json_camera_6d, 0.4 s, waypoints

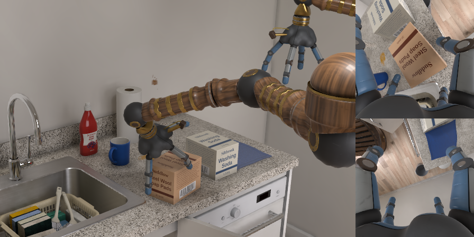R 427 -170 2102, -7 93 37, 42 -31 85, 195, tips 0 -110 179, 109 0 179, 0 109 179, -109 0 179. L -31 144 2021, 36 55 75, 81 22 -54, 145, tips 0 84 180, 143 0 159, 0 -81 180, -142 0 161. Camera 1896, 3 -94 -35
{"right": {"position": [0.427, -0.170, 2.102], "rotation": [-0.904, -0.211, 0.372, 0.422, -0.307, 0.853], "gripper": 0.195, "thumb": [0.000, -0.110, 0.179], "index": [0.109, 0.000, 0.179], "middle": [0.000, 0.109, 0.179], "ring": [-0.109, 0.000, 0.179]}, "left": {"position": [-0.031, 0.144, 2.021], "rotation": [0.467, -0.805, 0.366, 0.809, 0.221, -0.545], "gripper": 0.145, "thumb": [0.000, 0.084, 0.180], "index": [0.143, 0.000, 0.159], "middle": [0.000, -0.081, 0.180], "ring": [-0.142, 0.000, 0.161]}}

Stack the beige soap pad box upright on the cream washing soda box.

{"right": {"position": [0.427, -0.170, 2.101], "rotation": [-0.904, -0.211, 0.371, 0.422, -0.309, 0.852], "gripper": 0.195, "thumb": [0.000, -0.110, 0.179], "index": [0.109, 0.000, 0.179], "middle": [0.000, 0.109, 0.179], "ring": [-0.109, 0.000, 0.179]}, "left": {"position": [-0.015, 0.166, 2.055], "rotation": [0.463, -0.809, 0.363, 0.814, 0.225, -0.536], "gripper": 0.134, "thumb": [0.000, 0.080, 0.179], "index": [0.145, 0.000, 0.158], "middle": [0.000, -0.077, 0.179], "ring": [-0.145, 0.000, 0.158]}}
